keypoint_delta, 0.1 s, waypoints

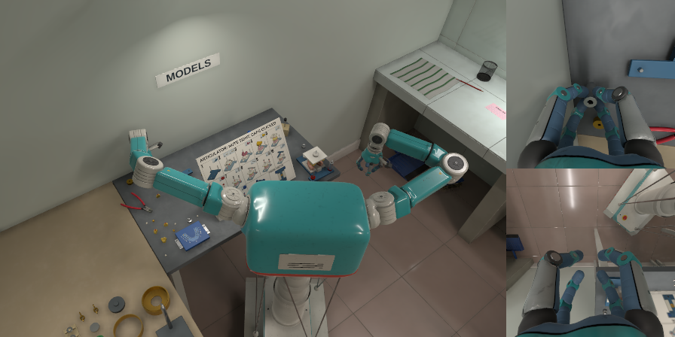R 517 1347 1136, 0 100 -1, -98 1 19, 33, tips 0 -23 123, 23 0 124, 0 23 123, -23 0 123. L -475 1435 1211, -7 99 10, 98 9 -17, 12, tips 0 13 123, 13 0 122, 0 -13 123, -13 0 123. Base. Camera 1474, 1 77 64, 100 -2 0

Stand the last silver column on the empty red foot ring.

R500500500500500500500500500t500500500i500500500m500500500r500500500 L500496500489499502512501498t500489494i484500491m500515491r517500490 B500500501
